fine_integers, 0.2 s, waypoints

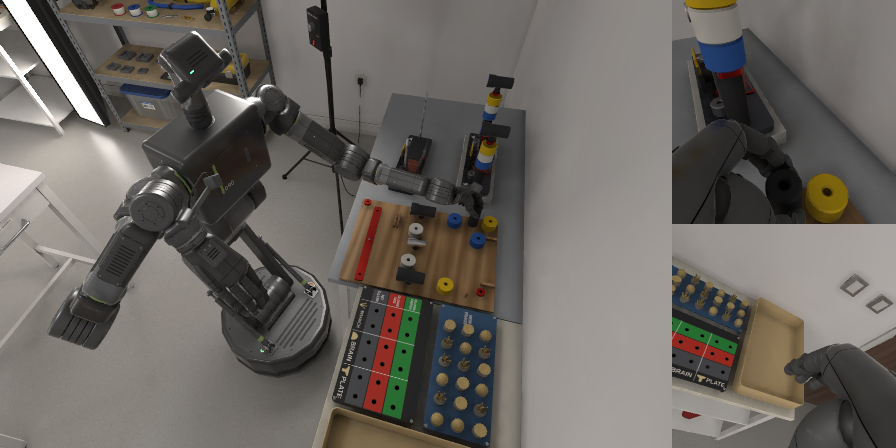R 382 -307 449, 0 0 -100, 100 0 0, 96, tips 15 -12 123, 21 106 124, 4 106 125, -13 107 122, -28 104 102. L 670 431 83, 57 8 -82, 14 -99 0, 23, tips 15 -28 124, 24 -64 125, 6 -68 124, -9 -40 58, -21 -40 52. Base. Camera 770 -511 1126, -36 50 -79, 84 54 -5
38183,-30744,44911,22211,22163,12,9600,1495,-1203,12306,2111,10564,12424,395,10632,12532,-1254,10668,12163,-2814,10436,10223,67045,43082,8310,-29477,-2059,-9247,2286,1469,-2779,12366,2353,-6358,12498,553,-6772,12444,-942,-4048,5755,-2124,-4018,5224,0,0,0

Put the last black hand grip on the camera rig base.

38181,-30728,44915,22198,22151,6,9600,1492,-1200,12307,2112,10562,12425,393,10631,12533,-1256,10666,12164,-2815,10434,10224,67067,43079,9102,-29486,-2063,-9254,793,1667,-4457,11871,2208,-5470,12220,536,-5941,12158,-1042,-4148,5655,-2096,-4036,5207,0,1,1
